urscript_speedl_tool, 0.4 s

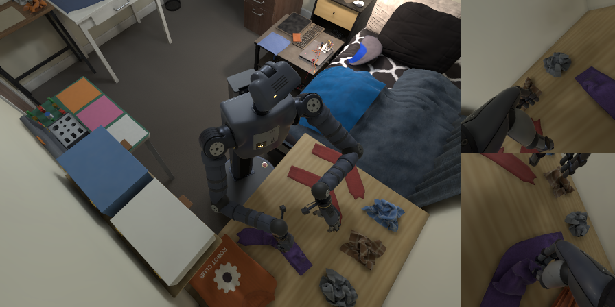R 194 1265 143, -36 93 -4, 90 34 -29, 0, tips 16 44 122, 21 59 126, 4 56 125, -13 52 122, -28 54 109. L 398 1188 216, 0 100 0, -63 0 78, 80, tips 15 1 125, 21 -94 126, 4 -94 125, -13 -94 122, -28 -94 107. Base. Camera 1310, -3 90 44, 100 3 0

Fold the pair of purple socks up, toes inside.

speedl(in_tool([0.012, 0.063, 0.040, 0.09, 0.10, 0.03]), a=5) # right
rq_move(255) # right
set_thumb([0.000, -0.012, 0.007]) # right
set_index([0.000, 0.005, 0.005]) # right
set_middle([0.000, 0.002, 0.003]) # right
set_ring([0.000, -0.003, 0.000]) # right
set_little([0.000, 0.000, 0.000]) # right
speedl(in_tool([0.000, 0.000, 0.000, 0.00, 0.00, 0.00]), a=5) # left
rq_move(43) # left
set_thumb([0.000, 0.000, 0.000]) # left
set_index([0.000, 0.000, 0.000]) # left
set_middle([0.000, 0.000, 0.000]) # left
set_ring([0.000, 0.000, 0.000]) # left
set_little([0.000, 0.000, 0.000]) # left
set_base([0.000, 0.000, 0.000])
